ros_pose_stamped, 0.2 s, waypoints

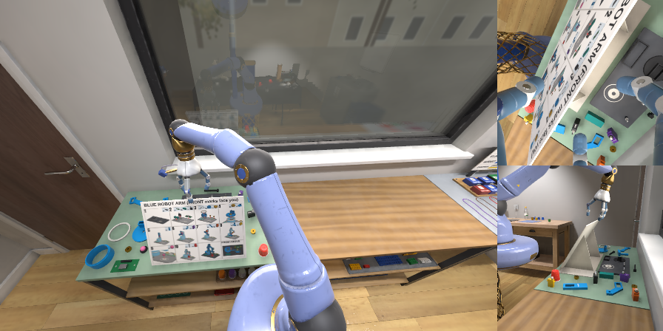R 473 333 1097, -25 0 -97, 97 -1 -25, 88, tips 0 -52 147, 45 26 147, -45 26 147. Base. Camera 24 145 1624, 75 -6 -66, -8 -100 0
pose: {position: {x: 0.4734, y: 0.3331, z: 1.0974}, orientation: {x: -0.704, y: -0.699, z: 0.089, w: 0.090}}
gripper: {position: 0.0883}
thumb: {thumb_x: 0.0000, thumb_y: -0.0520, thumb_z: 0.1471}
index: {index_x: 0.0452, index_y: 0.0260, index_z: 0.1467}
middle: {middle_x: -0.0452, middle_y: 0.0260, middle_z: 0.1467}
base: {forward: 0.0000, left: 0.0000, turn_left: 0.000}

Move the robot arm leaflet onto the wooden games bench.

pose: {position: {x: 0.4634, y: 0.3339, z: 1.0774}, orientation: {x: -0.704, y: -0.699, z: 0.088, w: 0.090}}
gripper: {position: 0.0884}
thumb: {thumb_x: 0.0000, thumb_y: -0.0518, thumb_z: 0.1471}
index: {index_x: 0.0455, index_y: 0.0258, index_z: 0.1470}
middle: {middle_x: -0.0455, middle_y: 0.0257, middle_z: 0.1470}
base: {forward: 0.0001, left: -0.0005, turn_left: 0.000}
